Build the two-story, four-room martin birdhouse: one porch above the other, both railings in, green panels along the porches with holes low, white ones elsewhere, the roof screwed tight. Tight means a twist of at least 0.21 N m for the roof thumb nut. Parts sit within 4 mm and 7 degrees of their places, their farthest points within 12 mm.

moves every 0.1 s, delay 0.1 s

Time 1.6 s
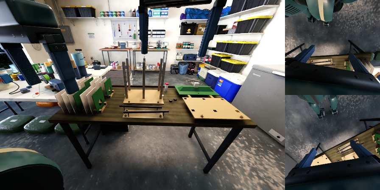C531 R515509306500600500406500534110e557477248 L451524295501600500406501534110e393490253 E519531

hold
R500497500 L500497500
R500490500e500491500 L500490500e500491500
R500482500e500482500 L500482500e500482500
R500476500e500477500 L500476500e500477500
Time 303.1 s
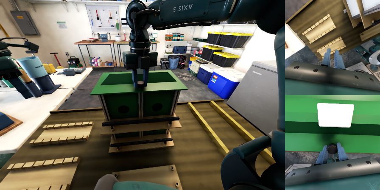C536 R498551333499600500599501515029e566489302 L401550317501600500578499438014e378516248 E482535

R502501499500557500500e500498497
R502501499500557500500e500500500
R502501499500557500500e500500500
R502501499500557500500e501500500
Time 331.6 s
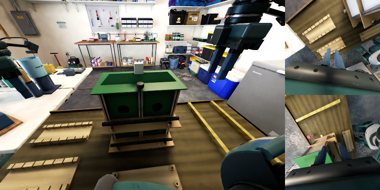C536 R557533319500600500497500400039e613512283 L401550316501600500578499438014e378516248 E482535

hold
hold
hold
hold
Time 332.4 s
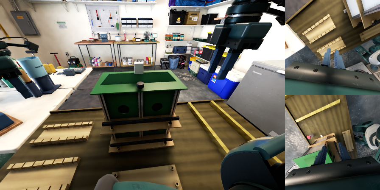C536 R557533319500600500497500400039e613512284 L401549317501600500578499438014e378516248 E482535

hold
hold
hold
hold
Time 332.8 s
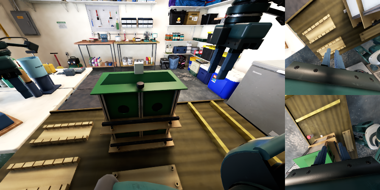C536 R557533319500600500497500400039e613512284 L401549317501600500578499438014e378516248 E482535

done
